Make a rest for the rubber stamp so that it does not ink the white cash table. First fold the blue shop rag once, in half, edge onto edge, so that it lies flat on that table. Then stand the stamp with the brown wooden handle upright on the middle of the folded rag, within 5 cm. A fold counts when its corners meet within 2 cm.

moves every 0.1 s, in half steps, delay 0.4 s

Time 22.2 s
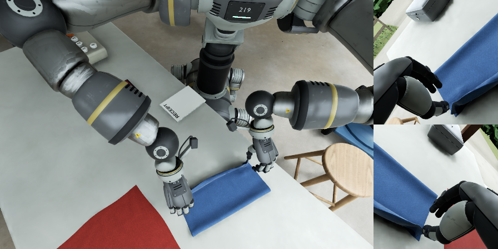C560 R500630265500600500541500409022t513522604i517557605m503557605r489557603l477559592e435542321 L555630291500600500459500591022t513478605i518444605m504443605r489443602l477441592e620560305

R499508522503502495500 L485506519497500505500
R495512536505500491500 L473512531495500509500
R495516541504500489500 L469516535494502510500
R495526536 L473524531495502509500
R498532524503500495500 L484530521e480524498
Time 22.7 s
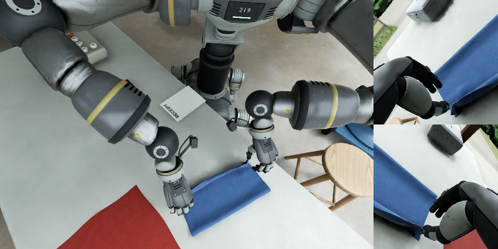C560 R500629266500600500540500408022t513522604i517557605m503557605r489557603l477559592e434542321 L554630291499600500459500591022t513478605i518444605m504443605r489443602l477441592e620560304

R501530507 L496530502e489514499
R504522493 L503522490
R508518486 L506518485
R508516486 L505516487
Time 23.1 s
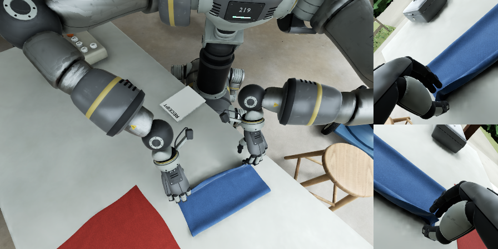C560 R500633274507600503540500408022t513522604i517557605m503557605r489557602l477559592e429546326 L549633298493600496460501592022t513478605i518444605m504443605r489443602l477441592e616566304

R504516489 L506516490
R503514490 L506514490
R502510492 L504512493
R502508497 L502508497
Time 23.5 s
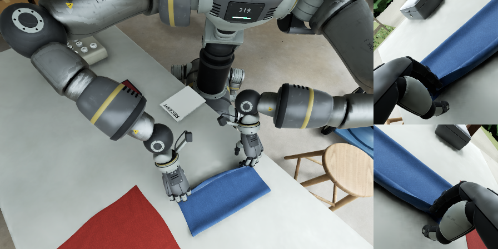C560 R500638274508600504540500408022t513522604i517557605m504557605r489557602l477559592e430550324 L548638298493600496460501592022t513478605i518444605m504443605r489443602l477441592e615568304

R501504498 L501504498
hold
hold
hold
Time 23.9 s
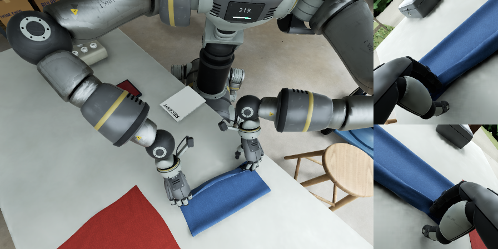C560 R501641272508600504540501408022t513522604i517557605m504557605r489557602l477559592e432552323 L549641295492600496460501592022t513478605i518444605m504443605r490443602l477441592e616569305

R500488500 L500488500
R501474498 L500474500
R503456495 L501456494e508468498
R505448491 L504446489e511460497
R505454487 L505454487e513466501
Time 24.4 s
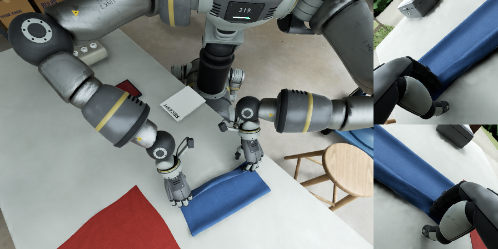C560 R501642271508600504540500408022t513522604i517557605m504557605r489557602l477559592e432552322 L550642295493600496460501592022t513478605i518444605m504443605r490443602l477441592e616570305

R504470489 L506470490e511480501
R502484492 L502484492e507488499
R501494498
hold
